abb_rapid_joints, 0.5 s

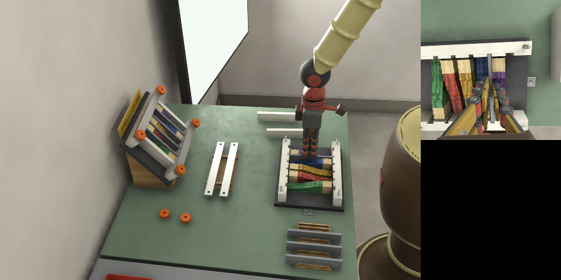R joints -2 -1 42 112 5 26 -3, 429 25 62, 0 3 -100, 1 -100 -3, 6. Torso joints 186. Base. Camera 451 1081 1022, 20 -73 -65, -98 -19 -8
MoveAbsJ [-2.1,-1.3,42.3,112.4,4.6,26.3,-2.6], vmax, fine, tool0;
g_MoveTo 6.5;
Set_torso [186.1];
Set_base [0.0,0.0,0.0];

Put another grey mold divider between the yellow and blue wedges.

MoveAbsJ [-2.6,-2.7,41.1,113.1,4.1,28.4,-1.6], vmax, fine, tool0;
g_MoveTo 24.0;
